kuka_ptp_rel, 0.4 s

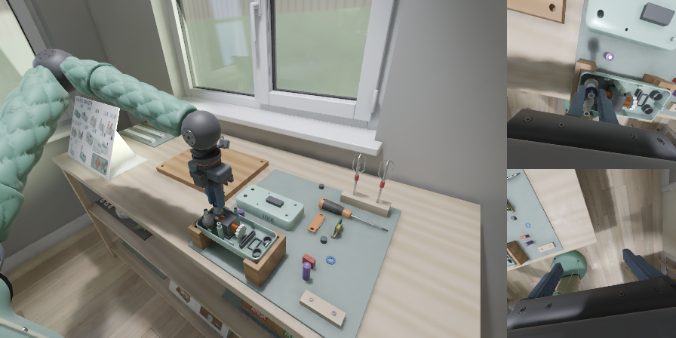R joints -3 118 22 115 -57 93 -148, 564 -478 317, 0 0 -100, 0 -100 0, 110. L joints 124 43 -113 130 110 -75 85, 555 107 126, 1 -1 -100, 9 -100 1, 23. Torso joints 452. Base. Camera 263 -335 553, 60 59 -54, 67 -74 -7

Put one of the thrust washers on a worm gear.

L: GRIP(37.7)
